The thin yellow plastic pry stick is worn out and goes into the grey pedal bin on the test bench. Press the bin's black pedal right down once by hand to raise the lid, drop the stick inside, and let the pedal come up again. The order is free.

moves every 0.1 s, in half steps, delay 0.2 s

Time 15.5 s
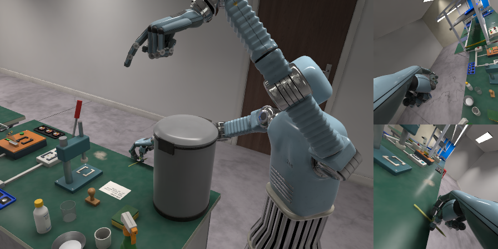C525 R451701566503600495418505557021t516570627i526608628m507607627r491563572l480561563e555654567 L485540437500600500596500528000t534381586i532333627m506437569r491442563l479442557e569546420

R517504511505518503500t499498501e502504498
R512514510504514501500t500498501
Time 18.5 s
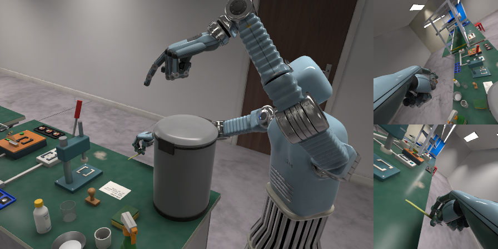C525 R453686566500600500422500563001t516580626i526596627m506598627r491563559l478562551e554651569 L502558437505600503600495501000t534381586i532333627m506437569r491442563l479442557e571559389

R493440487498470500500 L572572501508534488500e526556429
R494440489498472500500 L571574499508534488500e525558437
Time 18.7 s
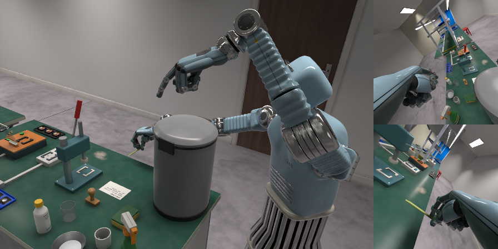C525 R453681565500600501417500556001t516580626i526596627m506598627r490564558l478562551e554649570 L508564437508600505599492492000t534381586i532333627m506437569r491442563l479442557e573562385

R494440489500472500500 L571576499508536488500e530560440
R495440487500472500500 L570576503506536491500e533558446
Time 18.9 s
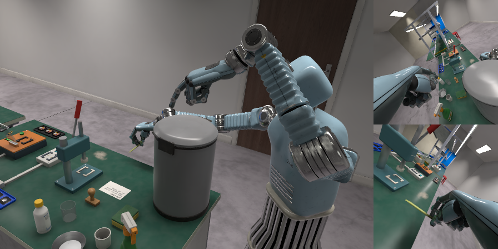C525 R452674563500600500411500546001t516580626i526596627m506598627r490564558l478562551e555646573 L516572437512599506597490479000t534381586i532333627m506437569r491442563l479442557e576568376

R497438488498472500500 L569576508506534491500
R502440489498472500500 L568576510506536491500
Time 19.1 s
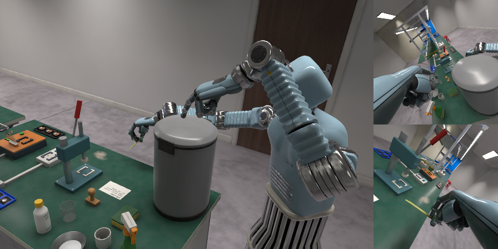C525 R451668562501600501407500536001t516580626i526597627m506598627r490564558l478562551e555642576 L524580437516599506593487465000t534381586i532333627m506437569r491442563l479442557e579575370

R504440489500472500500 L563578515504536491500
R503440487500472500500 L559582520504536491500
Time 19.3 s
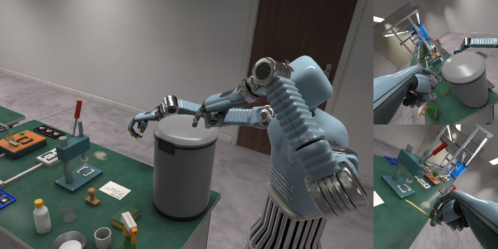C525 R451661560500600500403500526001t516580626i526597627m506598627r490564558l478562551e555638578 L531589438519598506587486454000t534381586i532333627m506437569r491442563l479442557e583581364

R506440489498472500500 L557582527504536491500
R510440488498472500500 L554584531503536493500
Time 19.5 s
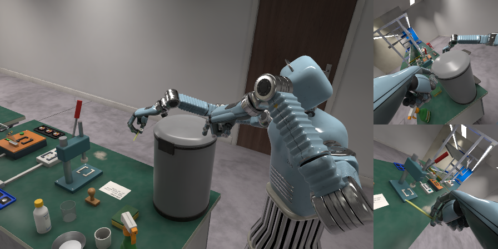C525 R452654559501600501401500515001t516580626i526596627m506598627r490564558l478562551e555635580 L538598440522597504580484442000t534381586i532333627m506437569r491442563l479442557e586587360

R512438489500472500500 L551584536503536493500
R514438489500472500500 L547584539501536494500
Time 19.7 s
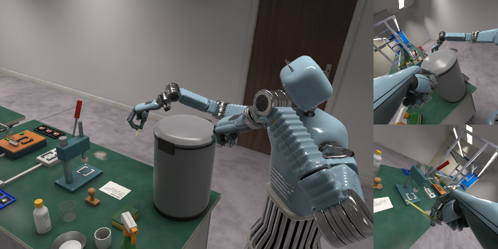C525 R452647558500600500400500504001t516580626i526597627m506598627r490564558l478562551e555631581 L544607443525597502571483431000t534381586i532333627m506437569r491442563l479442557e588593358

R516438486500472500500 L542584544501534496500
R520440488500472498500 L539584549502534498500
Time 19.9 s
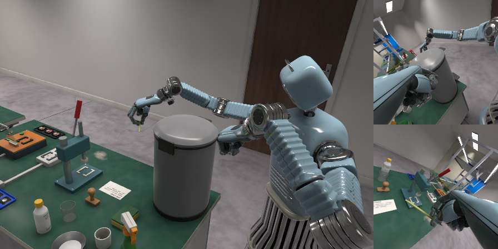C525 R454640556500600500400500493001t516580626i526597627m506598627r490564558l478562551e555628582 L550617447527596499560482422000t534381586i532333627m506437569r491442563l479442557e588599357

R522438487498472498500 L536582552500534498500e465550520
R522438487498472500500 L532582554500532498500
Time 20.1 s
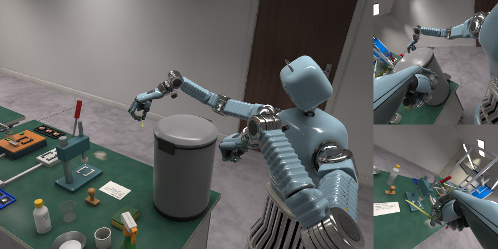C525 R456634555500600501402500482001t516580626i526597627m506598627r490564558l478562551e555624582 L555626452528596495549481415000t534381586i532333627m506437569r491442563l479442557e585606358

R524438487500472500500 L529582557500532500500
R524438487500472500500 L528580555500532500500
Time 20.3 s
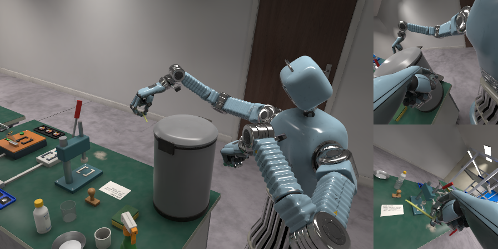C525 R458627553500600500404500471001t516580626i526597627m506598627r490564558l478562551e554621583 L558636458528596491537481409000t534381586i532333627m506437569r491442563l479442557e581611361

R522440487500472500500 L529578557500530500500
R522442487500474498500 L525578560498526502500
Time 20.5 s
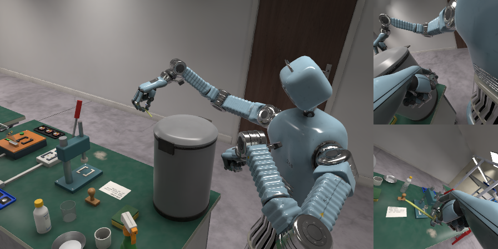C525 R461620552500600500408500460001t516580626i526597627m506598627r490564558l478562551e553618582 L561645464527595487525480405000t534381586i532333627m506437569r491442563l479442557e576618365

R520450490500478498500 L520568555498520502500
R515462493498482500500 L514550544500512502500
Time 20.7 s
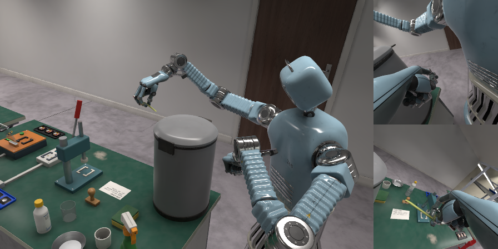C525 R463613550500600500413500451001t516580626i526597627m506598627r490564558l478562551e551614582 L564654471525595484514480403000t534381586i532333627m506437569r491442563l479442557e571624370

R509476496498490500500 L506530527500506502500
R503490497500496500500 L503512512
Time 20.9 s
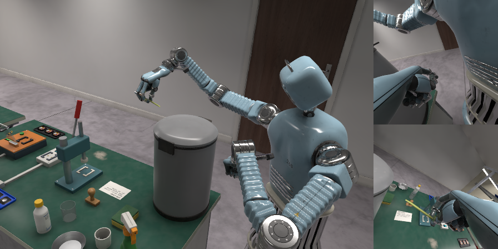C525 R465608549500600500417501444001t516580626i526597627m506598627r490564558l478562551e550611581 L566661477524595481507479403000t534381586i532333627m506437569r491442563l479442557e567630376

R502498498 L500502502
hold
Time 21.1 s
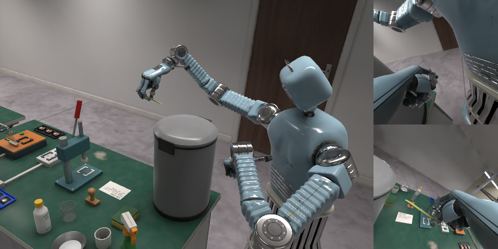C525 R466606549500600500419500441001t516580626i526597627m506598627r490564558l478562551e549609580 L567663479523595481506479402000t534381586i532333627m506437569r491442563l479442557e565632379

hold
hold
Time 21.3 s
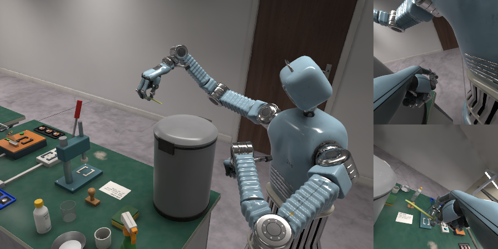C525 R466606549500600500419500441001t516580626i526597627m506598627r490564558l478562551e548609580 L567664479523595481506479402000t534381586i532333627m506437569r491442563l479442557e565632380

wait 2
R502502500
hold
